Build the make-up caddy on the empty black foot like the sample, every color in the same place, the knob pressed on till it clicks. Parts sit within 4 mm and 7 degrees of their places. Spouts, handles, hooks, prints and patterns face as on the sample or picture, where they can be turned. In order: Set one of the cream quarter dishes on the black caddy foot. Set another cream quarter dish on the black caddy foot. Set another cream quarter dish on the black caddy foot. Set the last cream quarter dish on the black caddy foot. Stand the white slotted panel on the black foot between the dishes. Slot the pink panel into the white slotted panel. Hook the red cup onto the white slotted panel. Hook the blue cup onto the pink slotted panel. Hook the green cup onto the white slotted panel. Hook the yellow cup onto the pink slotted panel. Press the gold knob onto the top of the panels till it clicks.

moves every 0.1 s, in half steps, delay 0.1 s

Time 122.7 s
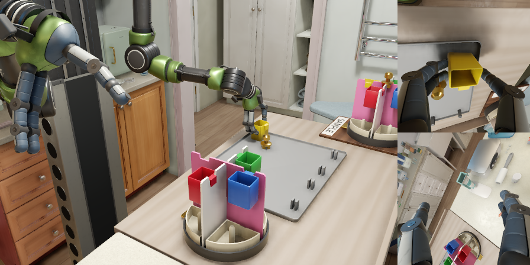C525 R456546362536573441410544499126t500425646i512574647m488574647e398571455 L551643567527596509563475574056t500537645i512464647m488464647e446578580

Lt500484497i500512498m500512498
L498488502t500484497i500513498m500513498
L498466502
L493442487502504500500
L482422463508510498500
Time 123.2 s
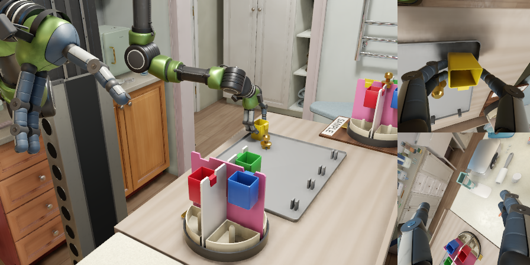C525 R456546362536573441410544499126t500425646i512574647m488574647e398571455 L551642567527596509563475574053t500535645i512465646m488465646e446578580

L470412435510518498500
L459410410510524498500
L452414396508528498500
L448420386506530499500
L447426380504532497500
